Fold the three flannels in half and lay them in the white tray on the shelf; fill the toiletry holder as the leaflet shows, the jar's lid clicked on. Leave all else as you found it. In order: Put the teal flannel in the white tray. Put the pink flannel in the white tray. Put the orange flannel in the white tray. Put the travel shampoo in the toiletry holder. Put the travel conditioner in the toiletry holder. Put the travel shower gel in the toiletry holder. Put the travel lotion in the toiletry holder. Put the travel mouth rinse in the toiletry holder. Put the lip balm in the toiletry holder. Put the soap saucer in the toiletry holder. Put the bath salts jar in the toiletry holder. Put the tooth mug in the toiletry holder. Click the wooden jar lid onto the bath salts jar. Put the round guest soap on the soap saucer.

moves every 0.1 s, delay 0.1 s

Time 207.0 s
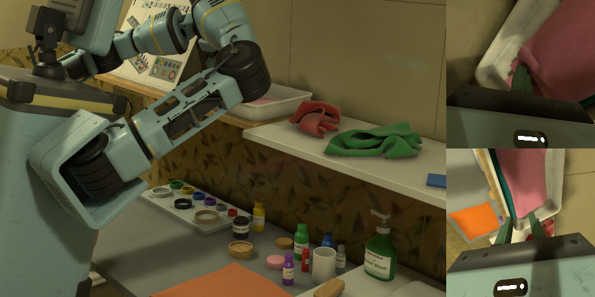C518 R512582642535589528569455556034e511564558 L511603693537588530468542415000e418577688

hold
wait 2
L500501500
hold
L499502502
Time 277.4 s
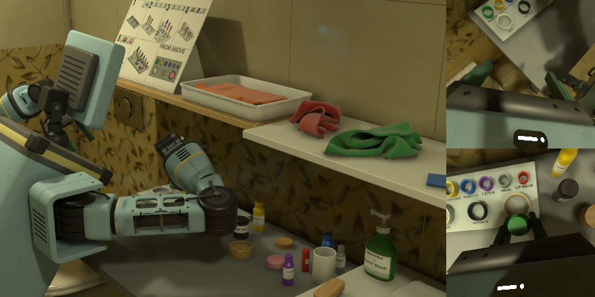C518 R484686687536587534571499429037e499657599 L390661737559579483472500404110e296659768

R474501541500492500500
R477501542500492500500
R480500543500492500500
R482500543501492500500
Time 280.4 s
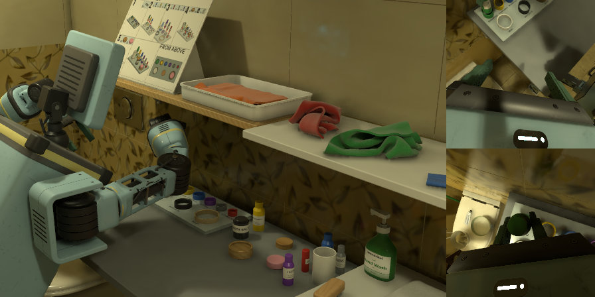C518 R464691762519587546593499464037e467657662 L390661737559579483472500404110e296659768

R500502501
R500504501
R500505500
R500505500
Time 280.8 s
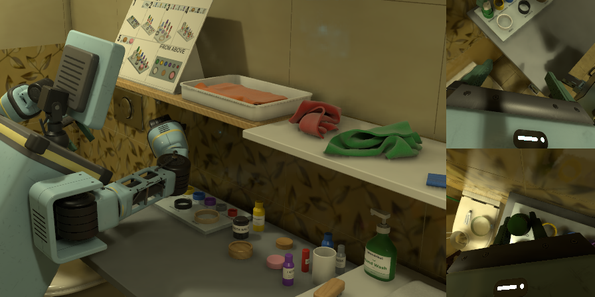C518 R464693762519587546593499464037e467657662 L390661737559579483472500404110e296659768

R500506500
R500506500
R500506500
R500505500
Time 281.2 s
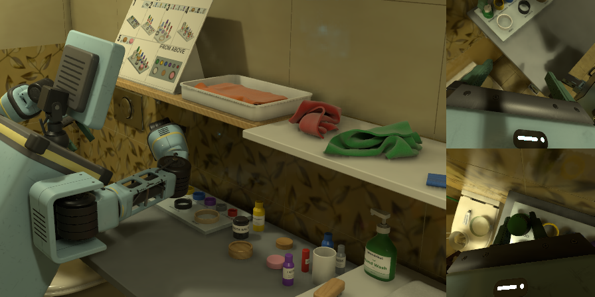C518 R464695762519587546593499464037e467659662 L390661737559579483472500404110e296659768

R500504500
R500503500
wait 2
R500502500500500500512
hold
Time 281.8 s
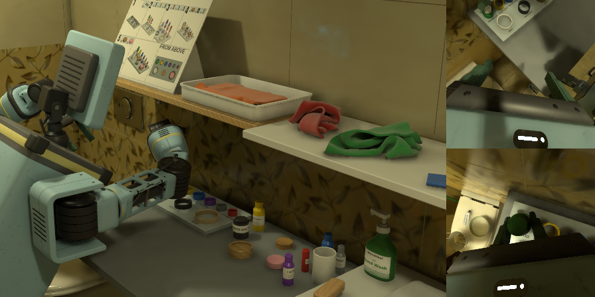C518 R464696762519586547593499464037e467659662 L390661737559579483472500404110e296659768

R500501501
hold
R500499500
hold
hold
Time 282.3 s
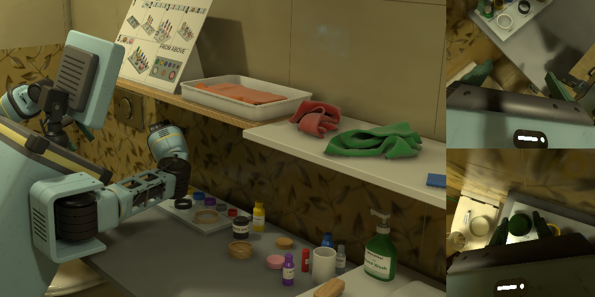C518 R464696763519586547593499464049e467660662 L390661737559579483472500404110e296659768

hold
R499496498e502494499
R498491495
R497484491
R495479488
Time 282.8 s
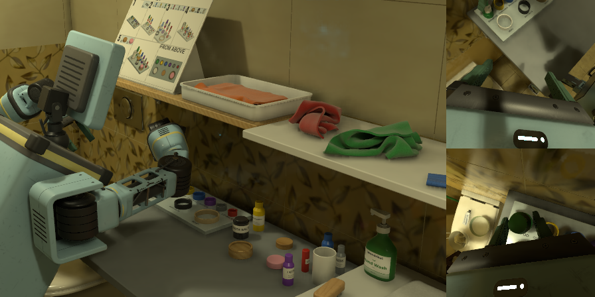C518 R464694761519586547593499464049e468658661 L390661737559579483472500404110e296659768

R496477484
R497478480499501500500
R502483473499504500500
R505489465500505501503
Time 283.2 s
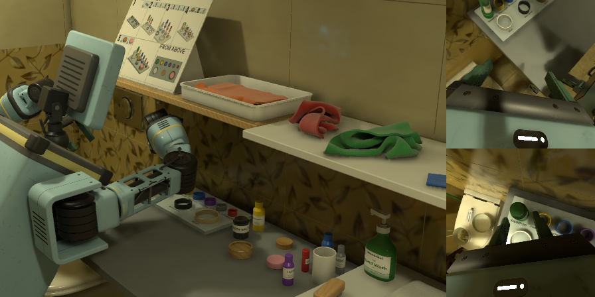C518 R462685754519586546593499463049e473654657 L390660737559579483472500404110e296659768

R509493459500506501500e526495469
R512496455500508500500
R513498454500508500500
R516500455499508501500 L500500500
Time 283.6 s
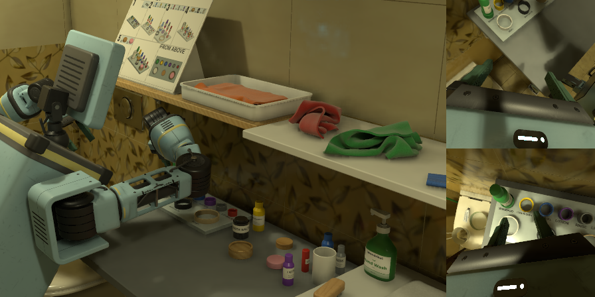C518 R466681737524586545589499454052e483652644 L390660737559579483472500404110e296659768

R522500459499508501500
R527501461499507500500
R530503463500507500500e516503463
R532503463500507501500e514501461
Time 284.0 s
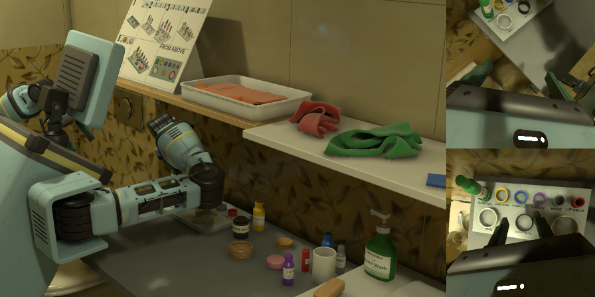C518 R475680718528586542583500444052e492654629 L390660737559579483472500404110e296659768

R532503464499507501500
R532502465499507500500
R533503464499508500500
R533503465500508500500
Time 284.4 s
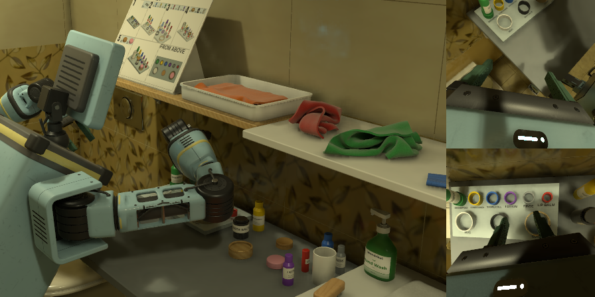C518 R489682702532587538577500436052e497655612 L390660737559579483472500404110e296659768

R533503468500507500500e503501465
R534503471500506500500
R534503475500505500500
R535505479500505500500
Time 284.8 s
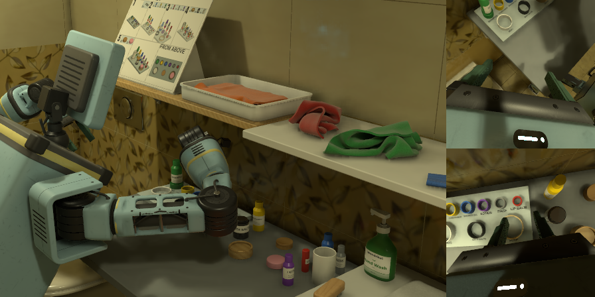C518 R504683688536586535569500428052e499657596 L390660737559579483472500404110e296659768

R534505482500505499500
R531504484499504499500
R523503489499503500500
R515502493500502500500
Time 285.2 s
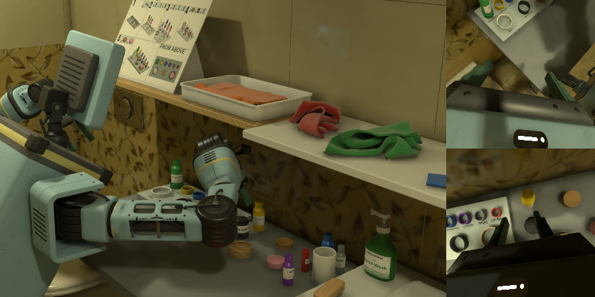C518 R518685679539587532564500423052e498659587 L390660737559579483472500404110e296659768

R507501497
hold
hold
R501503502
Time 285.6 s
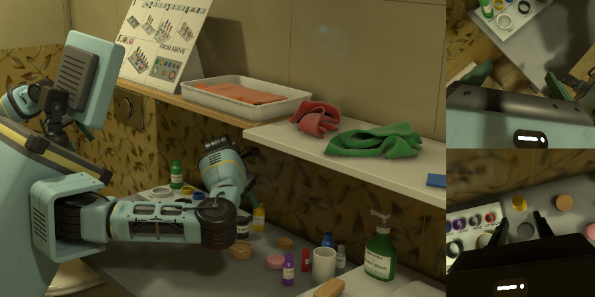C518 R522685677539587531563500422052e498659586 L390660737559579483472500404110e296659768

R504506503
R508511506
R511515509e501503507
R512517509e501503508
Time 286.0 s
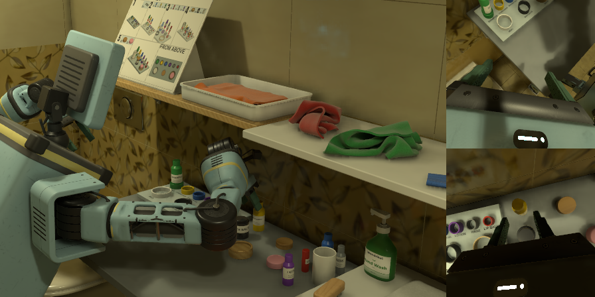C518 R525689679539587531563500422052e498660587 L390660737559579483472500404110e296659768

R511516508
R509514507
R507513506
R506512505
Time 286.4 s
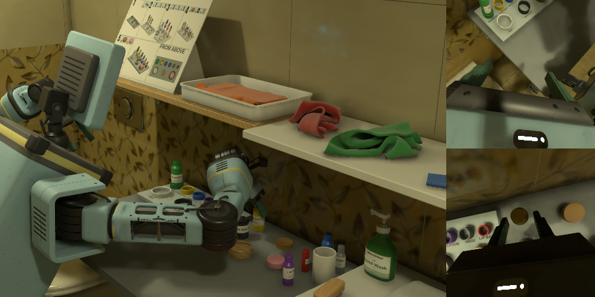C518 R529696682539587531563500422052e498662590 L390660737559579483472500404110e297660769

R505512504
R503508503
R502505502
hold
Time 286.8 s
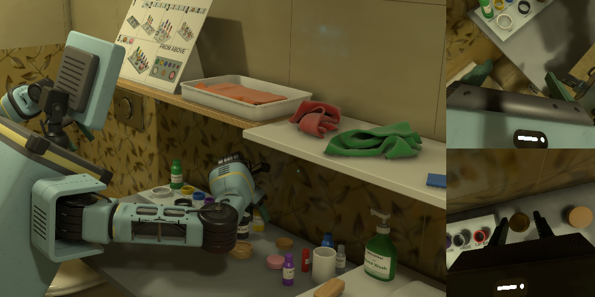C518 R531700684539587531563500422052e498665592 L390660737559579483472500404110e297660768

hold
hold
R500500500500500500494
hold
R500500500500500500494
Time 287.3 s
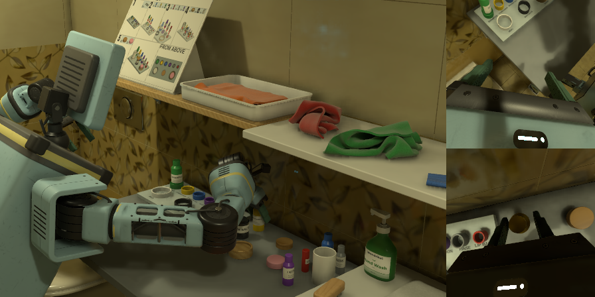C518 R531701684539587531563500422046e498665592 L390660737559579483472500404110e297660768

R500500500500500500494
hold
R500500500500500500494
hold
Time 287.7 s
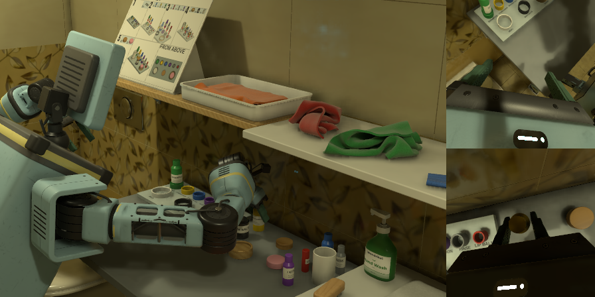C518 R531701684539587531563500422035e498665592 L390660737559579483472500404110e297660768

R500500500500500500494
hold
R500500500500500500494
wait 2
R500497500
R500493500
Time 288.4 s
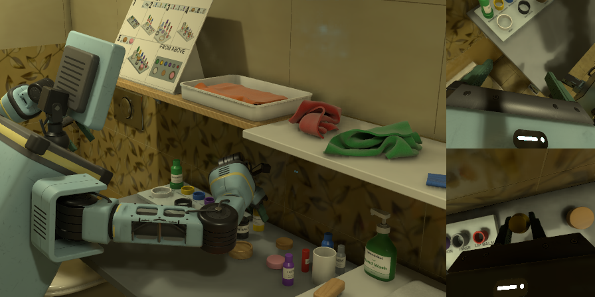C518 R531701684539587531563500422034e498665592 L390660737559579483472500404110e297660768

R500487501
R499483502
R494481505
R488482509500498500500
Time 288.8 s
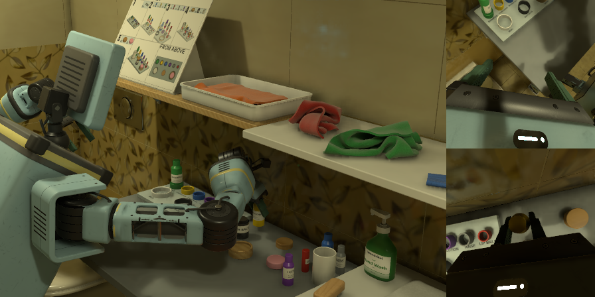C518 R531696685539587531563500422034e499663593 L390660737559579483472500404110e297660768

R482486515500496500500e500491512
R476490522500494500500e500492517
R472494528500493500500e499496523
R470498532500491500500e498499527
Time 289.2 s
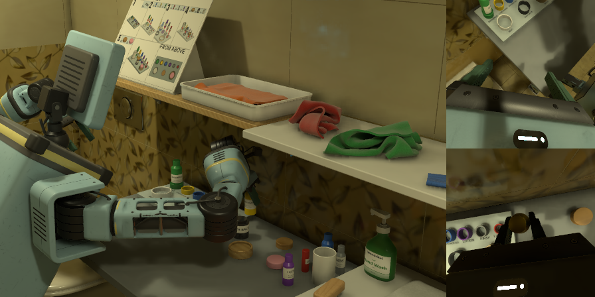C518 R524689691537586533567500426034e499660598 L390660737559579483472500404110e297660768

R469499534500491500500e497498529
R469501535500491500500e496500530
R469499535500490500500e495499529
R469499535500490500500e493499530
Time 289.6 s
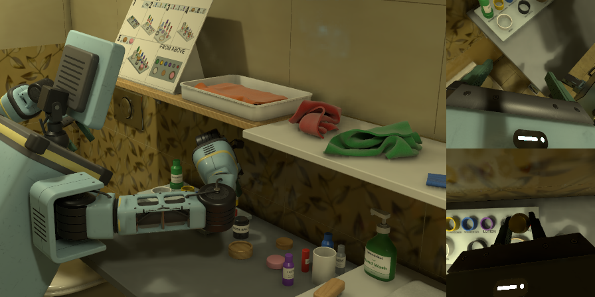C518 R510689706533587538576499435034e497659611 L390661737559579483472500404110e296659768

R469500535501490500500e492499530
R468500535501490500500
R469500534500491500500
R470498534500491500500
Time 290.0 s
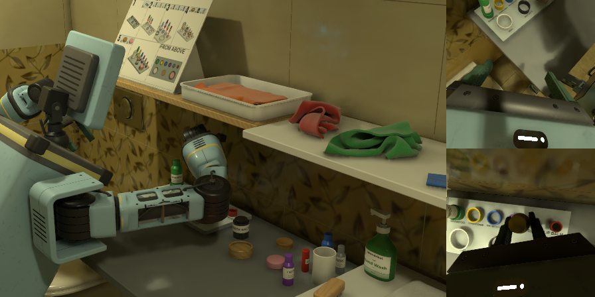C518 R496689722526587543585500448034e494659624 L390661737559579483472500404110e297660768

R472500532501492500500
R474501530501493500500e486497527
R478501528500495500500
R481500526500497499500
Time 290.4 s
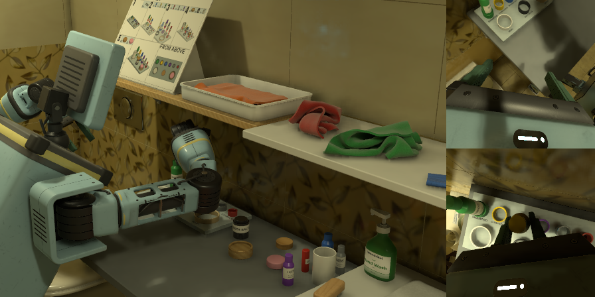C518 R484689736521587546591500459034e488658638 L390660737559579483472500404110e297660768

R483501524500498500500
R485502521501498500500
R489504515501498500500
R494506509
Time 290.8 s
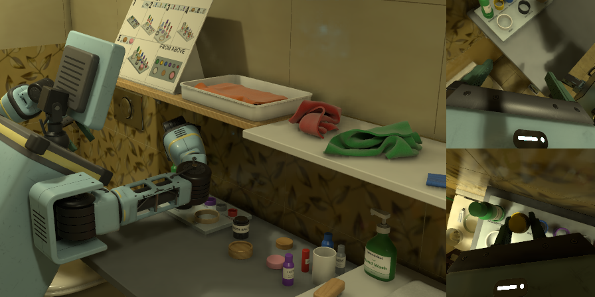C518 R476690747519587546593500463034e481658648 L390660737559579483472500404110e297660768

R497505504
R499503501
R500502500
hold
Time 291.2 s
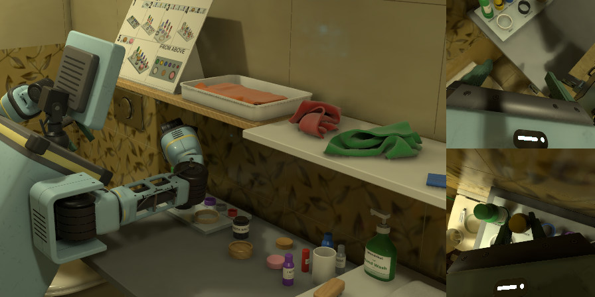C518 R474692750519586547593500463034e479659650 L390660737559579483472500404110e297660768

R500500500
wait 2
R500500499
hold
R500502498
